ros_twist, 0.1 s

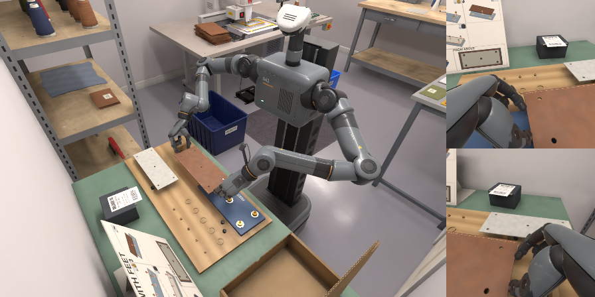R 522 -201 74, 7 52 -85, 96 -27 -8, 19, tips 14 21 123, 26 69 124, 6 44 73, -13 40 65. L 551 103 77, -3 -53 -85, -99 -7 8, 17, tips 15 -23 123, 26 -70 125, 6 -44 73, -13 -40 66. Base. Camera 997 610 884, -50 -56 -66, -74 67 -1

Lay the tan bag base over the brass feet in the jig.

right_twist: {linear: {x: 0.045, y: 0.204, z: -0.002}, angular: {x: 0.00, y: 0.00, z: 0.00}}
right_gripper: {position: 0.020}
right_thumb: {thumb_x: 0.000, thumb_y: 0.000, thumb_z: 0.000}
right_index: {index_x: 0.000, index_y: 0.000, index_z: 0.000}
right_middle: {middle_x: 0.000, middle_y: 0.000, middle_z: 0.000}
right_ring: {ring_x: 0.000, ring_y: 0.000, ring_z: 0.000}
left_twist: {linear: {x: 0.049, y: 0.197, z: -0.002}, angular: {x: 0.00, y: 0.00, z: 0.00}}
left_gripper: {position: 0.018}
left_thumb: {thumb_x: 0.000, thumb_y: 0.000, thumb_z: 0.000}
left_index: {index_x: 0.000, index_y: 0.000, index_z: 0.000}
left_middle: {middle_x: 0.000, middle_y: 0.000, middle_z: 0.000}
left_ring: {ring_x: 0.000, ring_y: 0.000, ring_z: 0.000}
cmd_vel: {linear: {x: 0.000, y: 0.000}, angular: {z: 0.00}}
